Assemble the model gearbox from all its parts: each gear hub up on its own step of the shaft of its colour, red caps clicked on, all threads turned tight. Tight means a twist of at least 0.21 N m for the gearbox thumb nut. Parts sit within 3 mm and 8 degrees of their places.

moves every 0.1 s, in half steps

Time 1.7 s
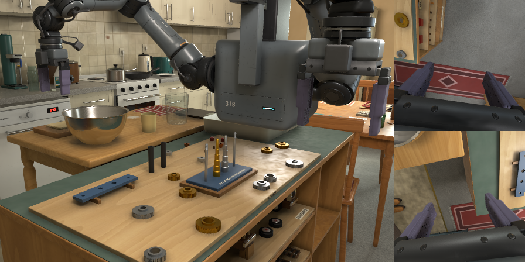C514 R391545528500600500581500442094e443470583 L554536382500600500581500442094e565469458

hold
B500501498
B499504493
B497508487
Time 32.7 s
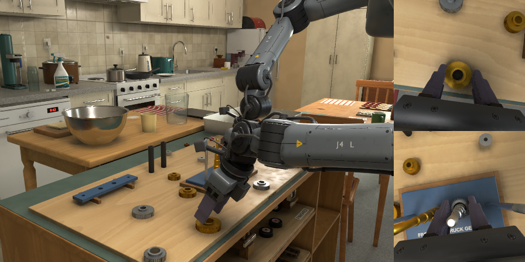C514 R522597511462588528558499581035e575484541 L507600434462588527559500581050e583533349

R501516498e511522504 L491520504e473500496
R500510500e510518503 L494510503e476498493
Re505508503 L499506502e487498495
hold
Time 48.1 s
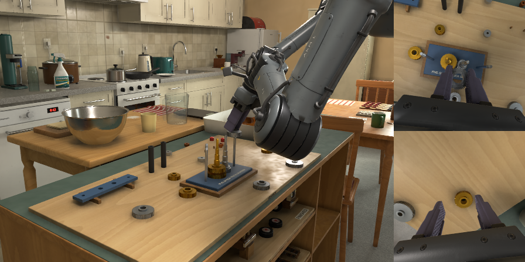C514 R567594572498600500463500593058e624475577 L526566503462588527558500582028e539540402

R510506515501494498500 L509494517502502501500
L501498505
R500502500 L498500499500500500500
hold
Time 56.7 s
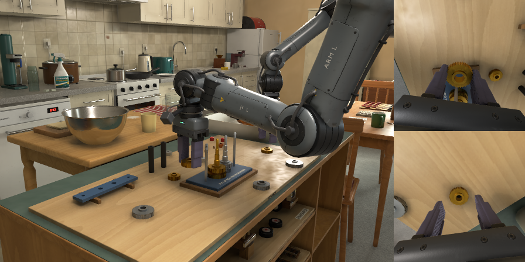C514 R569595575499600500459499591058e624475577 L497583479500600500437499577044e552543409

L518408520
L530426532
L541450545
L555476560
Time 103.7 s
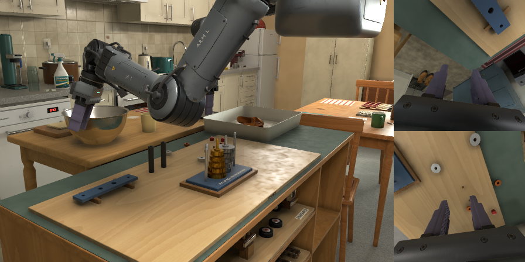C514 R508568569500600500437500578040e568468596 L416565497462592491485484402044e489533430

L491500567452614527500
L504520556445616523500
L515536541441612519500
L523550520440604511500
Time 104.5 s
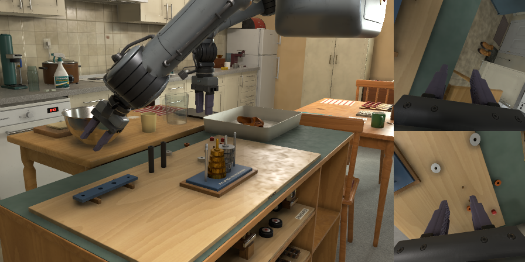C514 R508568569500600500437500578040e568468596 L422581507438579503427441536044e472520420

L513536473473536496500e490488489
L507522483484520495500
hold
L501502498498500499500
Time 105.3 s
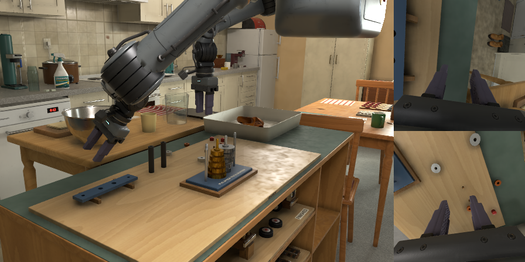C514 R508568569500600500437500578040e568468596 L424587502441581503434450556044e470519419

L512494528498518499500
L527486557496536495500
L543480581492556493500e479474532
L562472596491574492500e472460539
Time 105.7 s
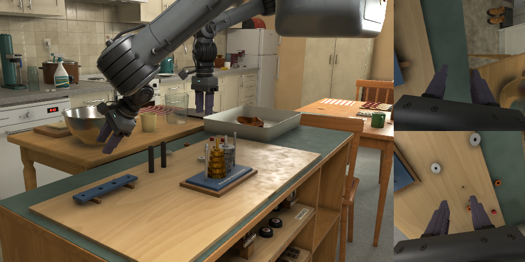C514 R509568569500600500437500578040e568468596 L431583517447583518456455577044e468516423

L578468597486586492500e469452545
L594470585479596492500e470446552
L603472562474604494500e471438553
L601474533468604495500e472430551
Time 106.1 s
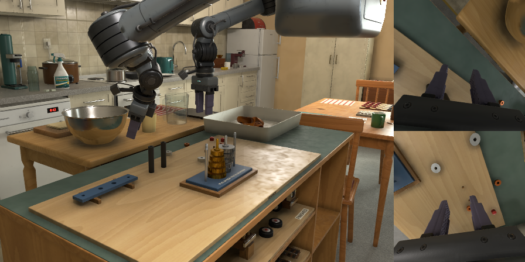C514 R508568569500600500437500578040e568468596 L452577533472590534521471593044e461504434

L592478501464600495500e475426550
L578480474462594494500e478424545
L558478453462584494500e482424538
L539478442462568494500e490436536
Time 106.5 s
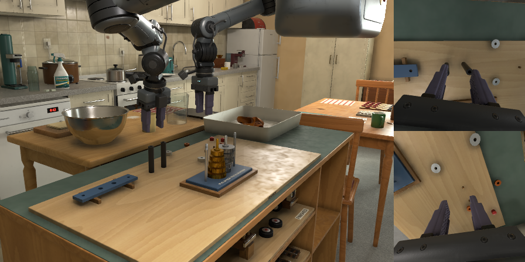C514 R508568569500600500437500578040e568468596 L467573528492597521573491568044e456487444

L524478442466554494500e495444529
L513482450474540494500e497456521
L505486464481526496500e498468515
L504492481489514498500e499482509
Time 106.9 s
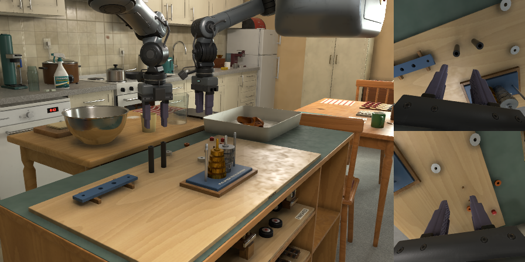C514 R508568569500600500437500578040e568468596 L470568516499600501591500541044e455477448

hold
hold
hold
L496512502500498500496e502494508
L490526506e504492514
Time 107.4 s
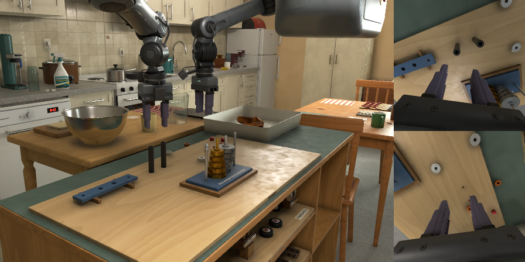C514 R508568569500600500437500578040e568468596 L470569516500600500591500541044e456476449

L483538513e508504518
L479546516
L481542512500500500500
L489530507
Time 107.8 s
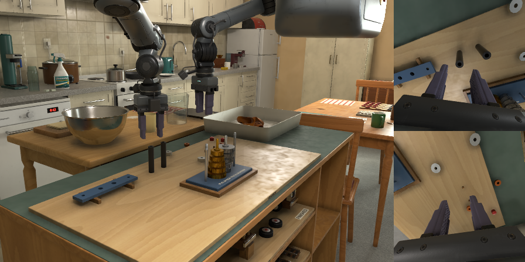C514 R508568569500600500437500578040e568468596 L466577519500600500591500541044e458479453

L493514505
hold
hold
hold
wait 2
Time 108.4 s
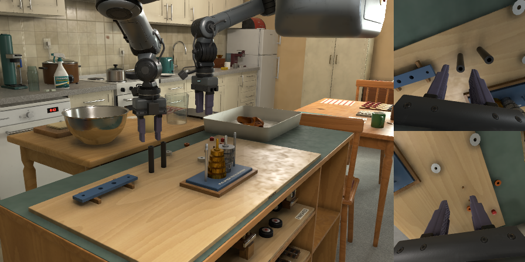C514 R508568569500600500437500578040e568468596 L465580519500600500591500541040e458480454

L502508501
L503518499
L503528499
L500536500
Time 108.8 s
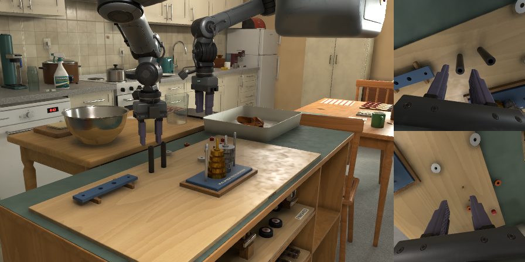C514 R508568569500600500437500578040e568468596 L465584519500600500591500541040e459482454

L500536500
L501532498
L500522500
L502512501
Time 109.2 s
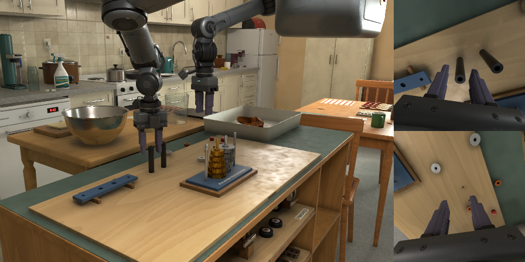C514 R508568569500600500437500578040e568468596 L466591519500600500591500541040e461485456

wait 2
L500500500500500500468
hold
L500502500
hold
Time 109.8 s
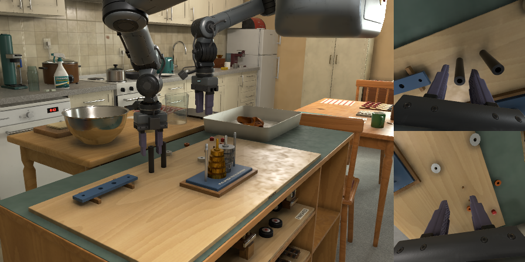C514 R508568569500600500437500578040e568468596 L466592519500600500591500541039e461486456

hold
hold
hold
hold
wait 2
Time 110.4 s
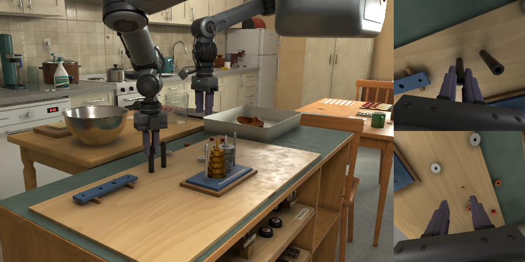C514 R508568569500600500437500578040e568468596 L466592519500600500591500541017e461486456

L500490500
L500478500
L502458497500502500500
L511442490498504499500
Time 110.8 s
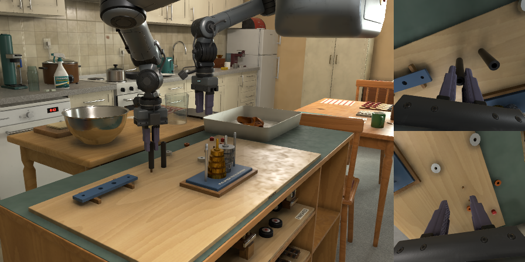C514 R508568569500600500437500578040e568468596 L466586519500600500591500541017e460483455

L527436478498510499500
L545440466501518498500
L559448454500524500500
L566456446500528500500e485462475
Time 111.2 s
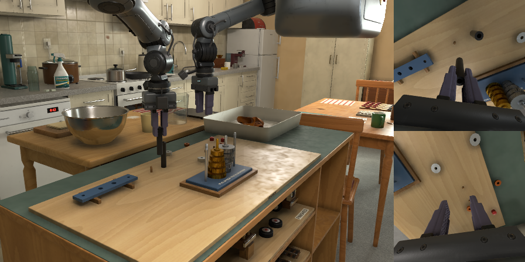C514 R508568568500600500437500578040e568468596 L475573512500600500596500529016e455476448

L572460445498530499500e486450480
L573460443498532499500e491454488
L574460444498532499500e494448494
L573460446498530499500e497450501
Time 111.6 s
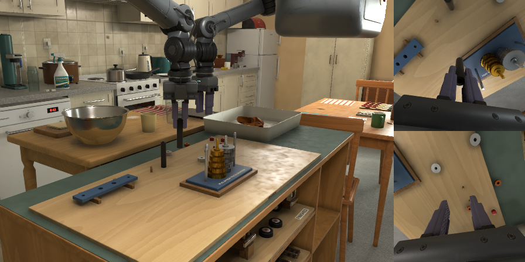C514 R508568569500600500437500578040e568468596 L491564499500600500600500505016e453465445

L569462445498530499500e501462503
L564464450498530499500e505452512
L550470462498522499500e507458516
L536480475498514499500e502480508
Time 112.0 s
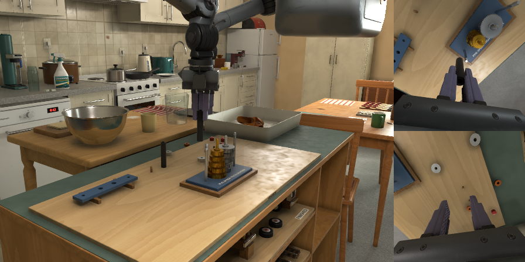C514 R508568569500600500437500578040e568468596 L504557489500600500599500486016e454456447

L521490484e503492506
L508494493
L503498499
hold
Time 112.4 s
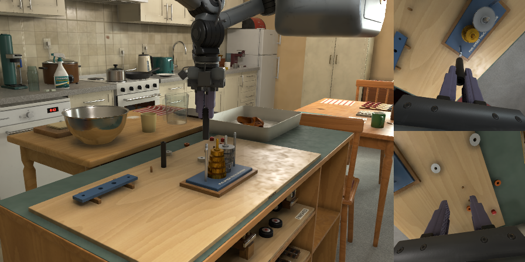C514 R508568569500600500437500578040e568468596 L507554486500600499598500482016e454455448

hold
hold
L501502505
L502504508
L503508511
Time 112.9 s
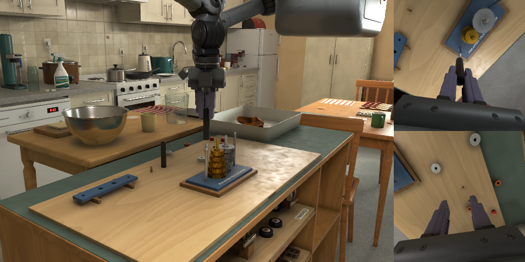C514 R508568569500600500437500578040e568468596 L508555487500600499598500482016e454455449

L501512510
L500516507
L501516503
L502516501
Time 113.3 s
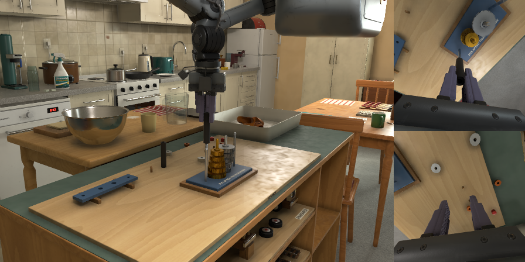C514 R508568569500600500437500578040e568468596 L508558489500600499598500482016e455458450

L500518500
L500526500503500499500
L500536500
L500550500500500500500
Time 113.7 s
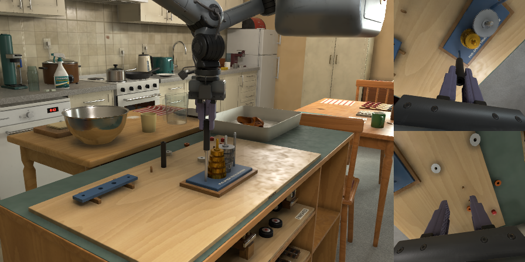C514 R508568568500600500437500578040e568468596 L508563489501600500598499482017e455462450

L501570498
L501576498
L498570499
L500560500
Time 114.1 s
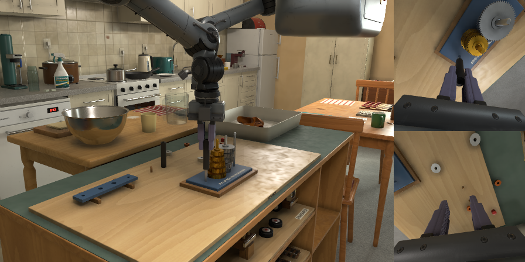C514 R508568569500600500437500578040e568468596 L508579489500600499598499482016e456473452

L500546500e508526507
L500528500
L500514500500500500512
hold
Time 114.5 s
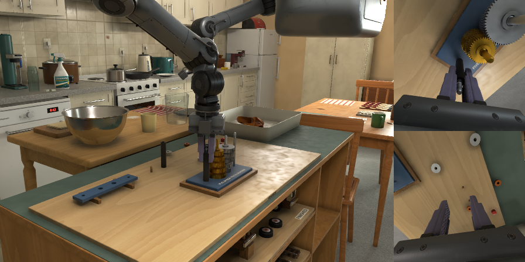C514 R508568569500600500437500578040e568468596 L508587489500600500598500482016e457477453

L500502500
hold
hold
hold
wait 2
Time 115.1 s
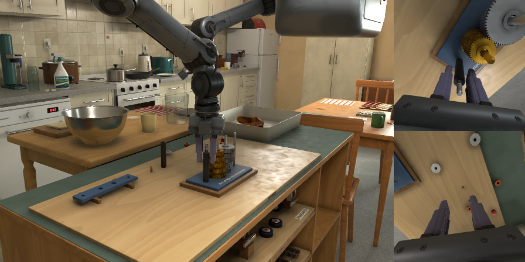C514 R508568569500600500437500578040e568468596 L508587489500600500598500482028e457478453

R490504489500498500500 L500484500
R477508475500494500500 L500466500
R459514455500490500500 L492446498
R446518441500488500500 L484436495500502500534
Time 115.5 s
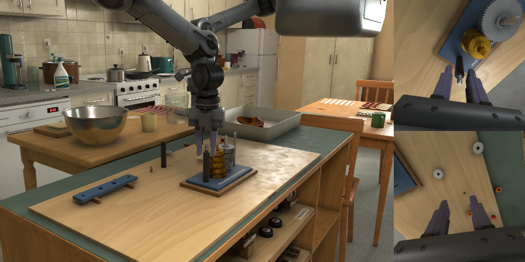C514 R504570563500600500434500575040e562469593 L508580489500600500598500482028e456473452

R437522429500486500500 L457448486500508500500
R432522426500486500500 L432470481500512500500
R429524424500486500500 L404488474499516502500
R431524425500484500500 L399502471500518500500
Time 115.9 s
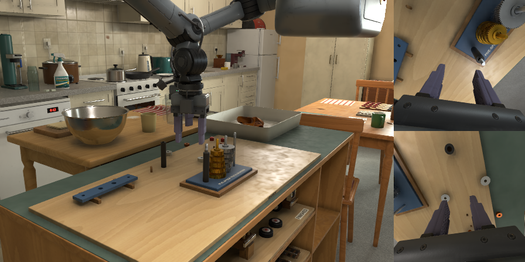C514 R488575547501600500426500567040e546474580 L494572485500600500596500473061e451464439

R437522429500484500500 L397510470500518500500e485480426
R441520435499488502500 L395510469500518500500e490486429
R456514453499492502500 L396508472500520500500
R473508470502494501500 L397510470500520500500e496508435
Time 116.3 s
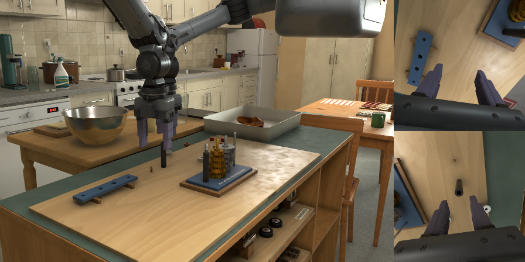C514 R476579533500600499420501560040e534477564 L471574478501600500591499459062e449461423

R487504486502496501500e491504483 L396510472500518500500e500520437
Re495498493 L398510468500518500500e500518449
L401508472502518501500
L406508475501516503500
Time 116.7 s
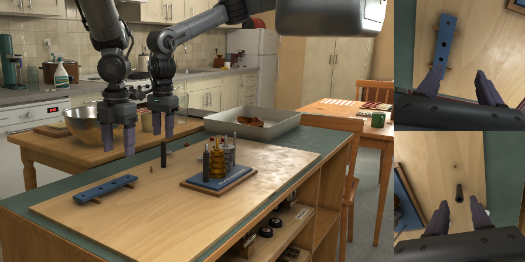C514 R474580532500600500419500559040e532477562 L448576472501600500585499447062e449464412

R502502501 L430508480499514502500
L458504489500508500500
L480502495500504500500
hold
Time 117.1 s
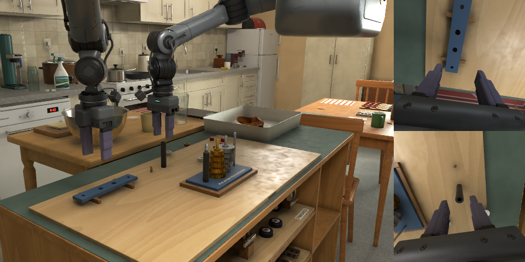C514 R474580532500600500419500559040e532477562 L437577469501600500581499441062e449464411

L500500500
hold
hold
hold
R500508500
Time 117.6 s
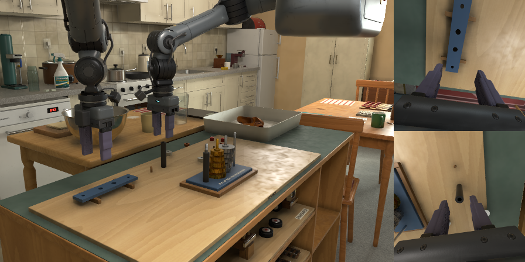C514 R474580532500600500419500559040e532477562 L437577469500600500581500441062e449464411

R500518500
R500528500
R500536500
R501536498
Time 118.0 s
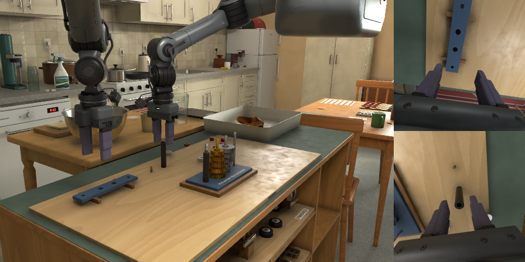C514 R475587532500600500419500559040e532481560 L437577469500600500581500441062e449464411

R501532498
R499522502
R500512500
R498504499
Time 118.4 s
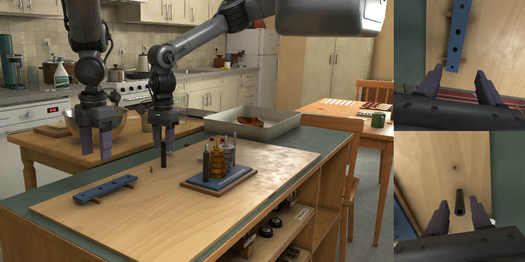C514 R475591532500600500419500559040e532484558 L437577469500600500581500441062e449464411

hold
hold
R500500500500500500467
hold
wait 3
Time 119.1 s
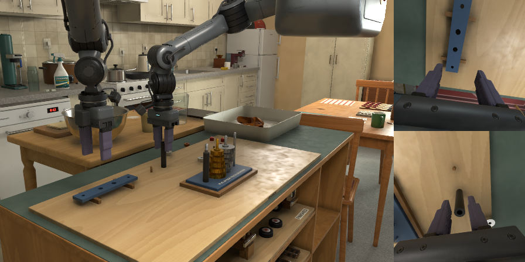C514 R474591532500600500419500559026e532484558 L437577469500600500581500441062e449464411

hold
hold
hold
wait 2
R500490500 L501508505
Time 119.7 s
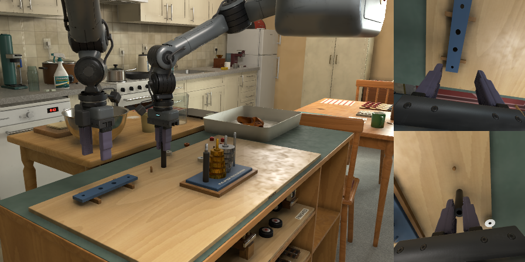C514 R474591532500600500419500559017e532484558 L437577469500600500581500441062e449464411

R502476501 L504520514
R507456500 L505534524
R517440498 L508546530
R542434495 L510552534
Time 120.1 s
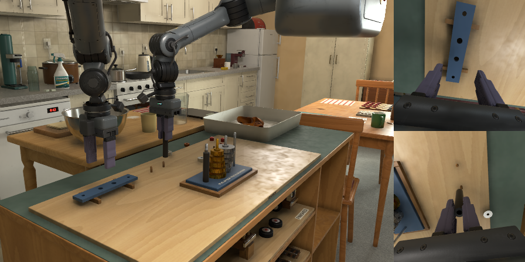C514 R476582531500600500419499559017e533479563 L438584474500600500581499441062e449468417

R565440492 L509550533
R582452490 L506538525
R593458487 L504524516
R598460488e536466546 L502510508
